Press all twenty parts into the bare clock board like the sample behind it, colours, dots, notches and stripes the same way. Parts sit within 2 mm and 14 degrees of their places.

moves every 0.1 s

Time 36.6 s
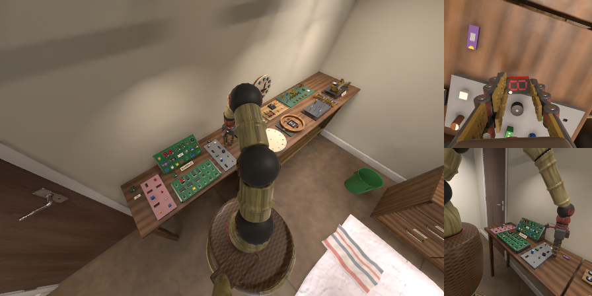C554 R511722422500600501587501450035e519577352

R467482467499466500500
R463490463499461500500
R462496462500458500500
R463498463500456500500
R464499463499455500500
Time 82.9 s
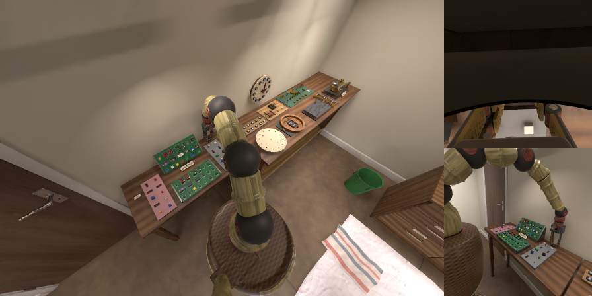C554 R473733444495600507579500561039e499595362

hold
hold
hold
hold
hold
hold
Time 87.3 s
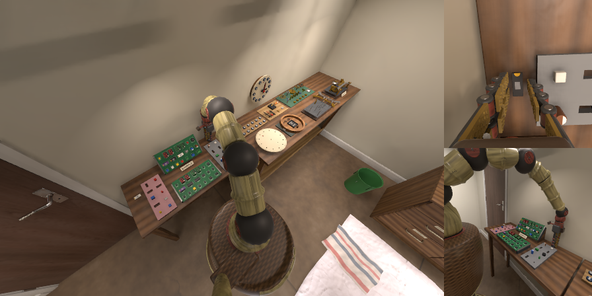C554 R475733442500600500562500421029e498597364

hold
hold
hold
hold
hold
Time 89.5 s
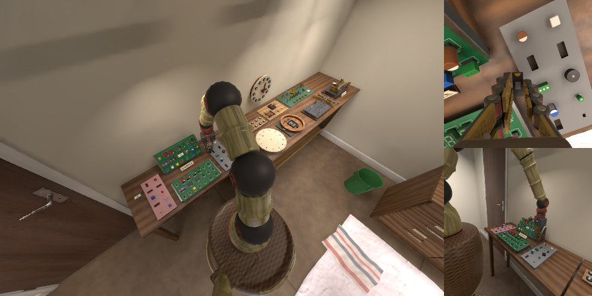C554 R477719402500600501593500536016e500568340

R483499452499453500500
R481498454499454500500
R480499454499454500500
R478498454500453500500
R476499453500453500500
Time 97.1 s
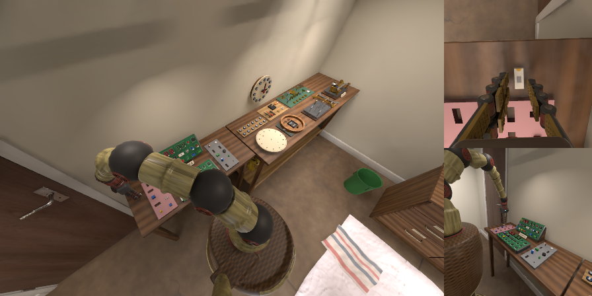C554 R368727327501600500438501578029e442586301

R500509500
hold
hold
hold
R502501500
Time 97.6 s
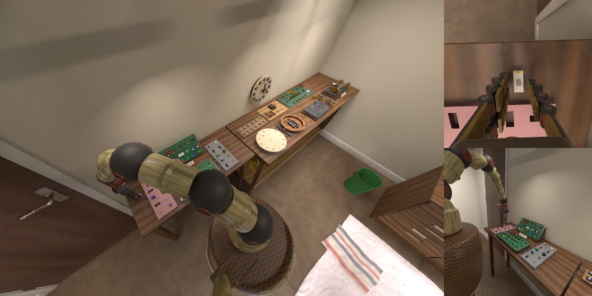C554 R367729327500600500438500578029e440588301

R502503500
R502505500
R501506500
R501505500
R501503500
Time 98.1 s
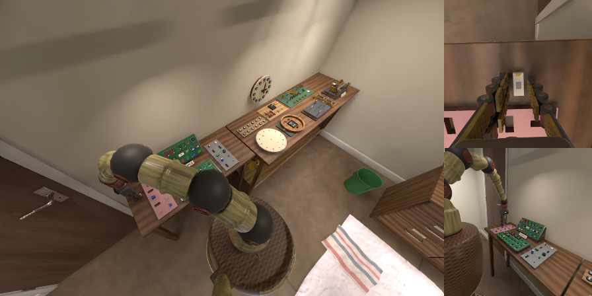C554 R367732327500600500438500578029e440590302

R502501500
R502500500
hold
R501498500500500500480
hold
hold
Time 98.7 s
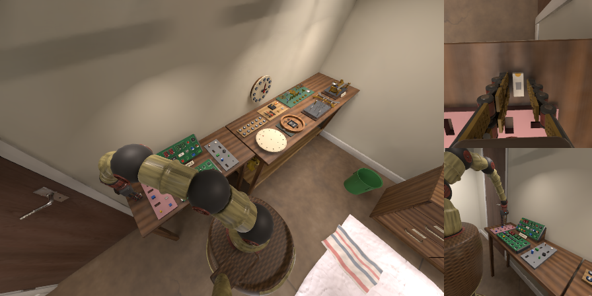C554 R367733327500600500438500578029e439591302

hold
hold
hold
hold
hold
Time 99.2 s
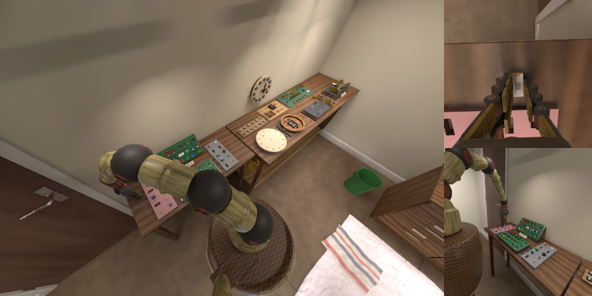C554 R367733327500600500438500578017e439591302

hold
hold
hold
hold
R501493500
R502487500
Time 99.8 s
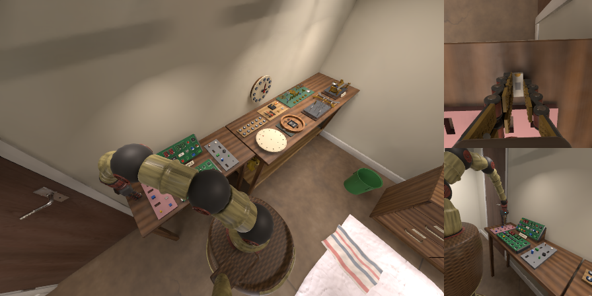C554 R367733327500600500438500578016e440590302

R505479501
R510473502
R522471506
R534475509
R545484512
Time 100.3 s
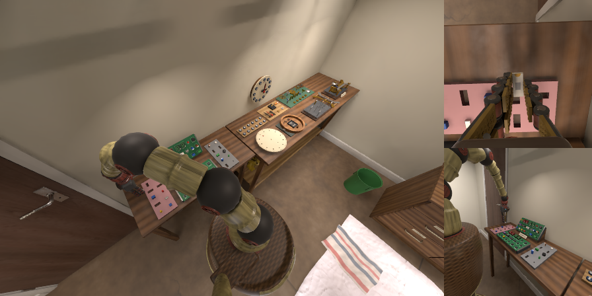C554 R376721330500600500438500578016e448579302

R549491514
R551496515
R551498515
R551499514
R552499514
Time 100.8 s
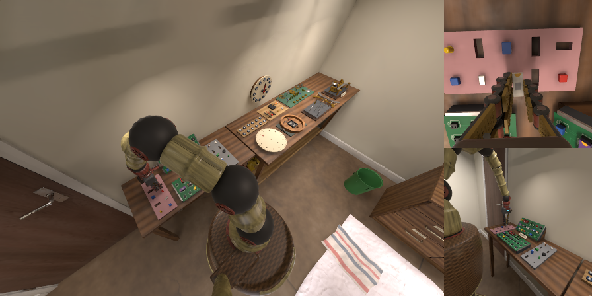C554 R401719337500600500438500578016e461569306

R552498514
R552498514
R551498515500501499500
R551498515
R552499515
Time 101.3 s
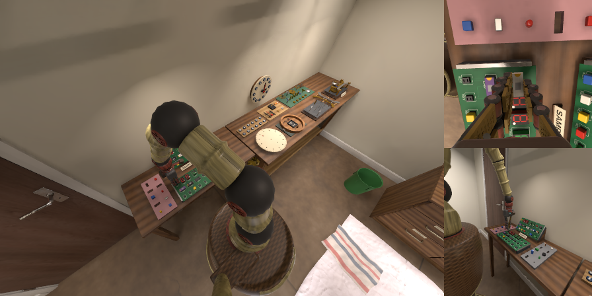C554 R430719345500600500439500579016e474562310

R552499514
R551499514
R550499514
R545501513
R538503511
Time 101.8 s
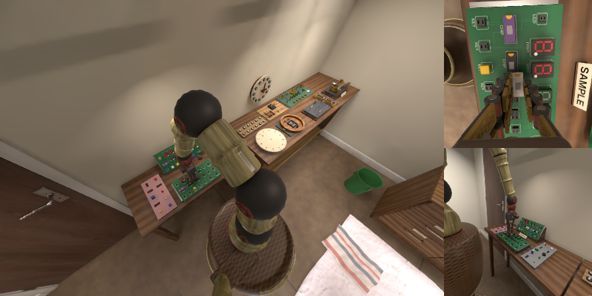C554 R452720351499600499439500579016e486558315

R526506508
R514508504
R506505501
hold
hold
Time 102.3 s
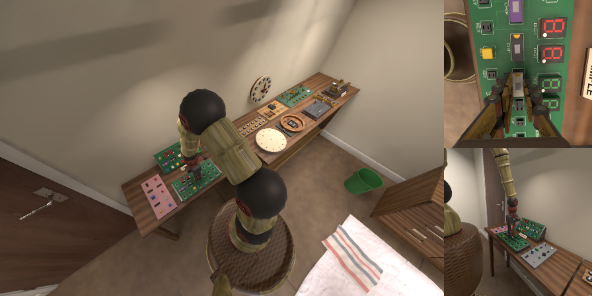C554 R460723353500600500438500579016e489559317

hold
R501500500501500499500
R500502500502501498500
R500503500
R500503500501500499500
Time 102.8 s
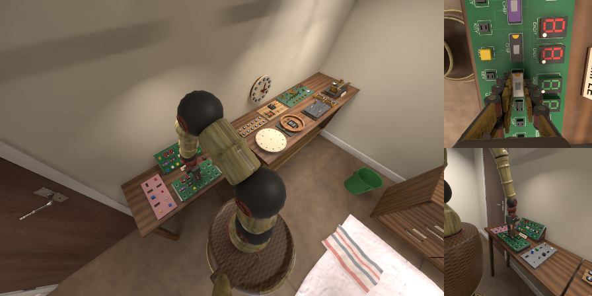C554 R459724353502600502439500579016e487560317

R502506500
R502509500
R502511499
R501514499
hold
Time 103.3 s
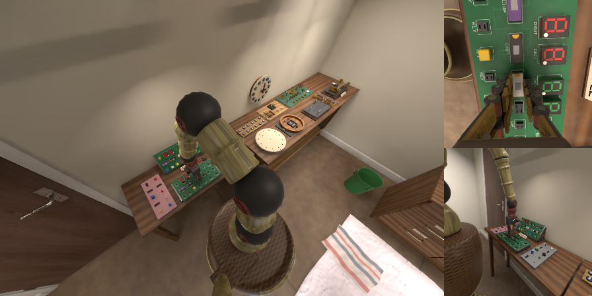C554 R458725354502600502439500579016e485562320

hold
R501507499
R502503499
R502501499
R501499499
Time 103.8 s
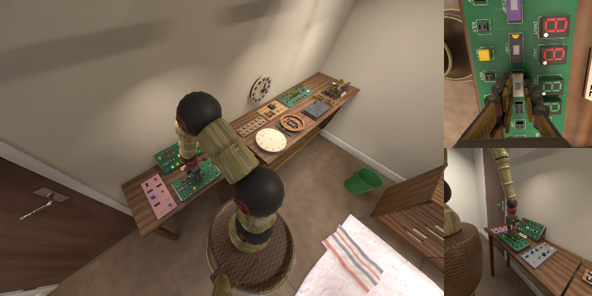C554 R459725353503600502439500579016e486562319

hold
hold
R502498499500500500500
hold
hold
hold
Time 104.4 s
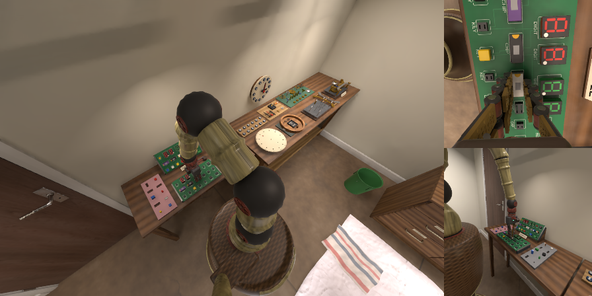C554 R460725353503600502439500579016e487561318

R502498499500500500510
R502498499500500500507
hold
hold
hold
hold
